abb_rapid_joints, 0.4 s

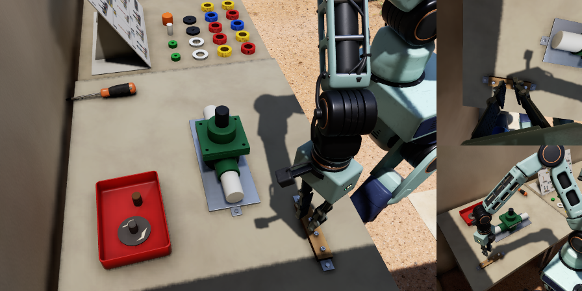R joints 10 41 53 115 -45 48 57, 399 230 80, -1 -1 -100, 22 -97 1, 21. Torso joints 347. Base. Camera 726 516 717, -27 -62 -74, -92 40 1
MoveAbsJ [9.7,41.1,52.9,115.0,-45.1,48.0,56.7], vmax, fine, tool0;
g_MoveTo 21.3;
Set_torso [346.8];
Set_base [0.0,0.0,0.0];

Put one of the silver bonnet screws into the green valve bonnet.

MoveAbsJ [0.5,46.2,49.9,111.9,-49.4,47.0,60.3], vmax, fine, tool0;
